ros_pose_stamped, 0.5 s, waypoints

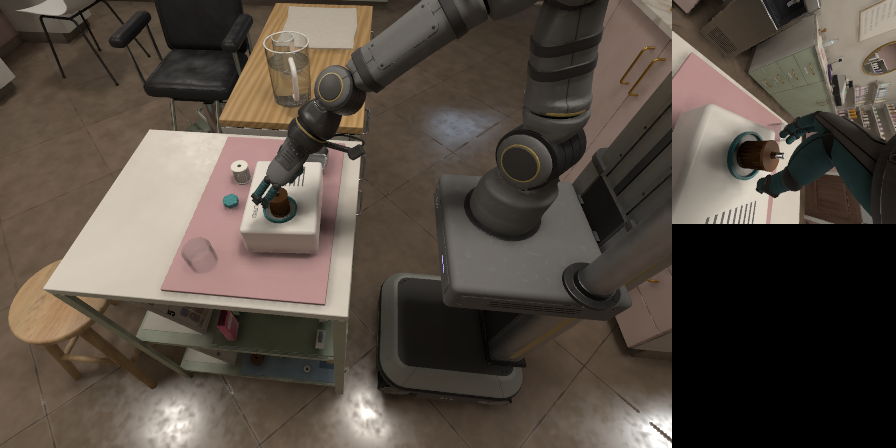R 504 53 152, 34 -23 -91, 55 83 0, 60, tips 13 3 105, 20 75 105, 5 76 106. Base. Camera 346 464 619, 7 -59 -80, -99 -10 -1
pose: {position: {x: 0.5036, y: 0.0526, z: 0.1519}, orientation: {x: 0.283, y: 0.936, z: -0.061, w: 0.202}}
gripper: {position: 0.0605}
thumb: {thumb_x: 0.0126, thumb_y: 0.0026, thumb_z: 0.1046}
index: {index_x: 0.0197, index_y: 0.0755, index_z: 0.1055}
middle: {middle_x: 0.0051, middle_y: 0.0759, middle_z: 0.1055}
base: {forward: 0.0000, left: 0.0000, turn_left: 0.000}

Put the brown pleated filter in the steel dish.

pose: {position: {x: 0.5036, y: 0.0530, z: 0.1304}, orientation: {x: 0.283, y: 0.936, z: -0.061, w: 0.202}}
gripper: {position: 0.0471}
thumb: {thumb_x: 0.0126, thumb_y: 0.0123, thumb_z: 0.1046}
index: {index_x: 0.0197, index_y: 0.0697, index_z: 0.1055}
middle: {middle_x: 0.0051, middle_y: 0.0699, middle_z: 0.1045}
base: {forward: 0.0000, left: 0.0001, turn_left: 0.000}
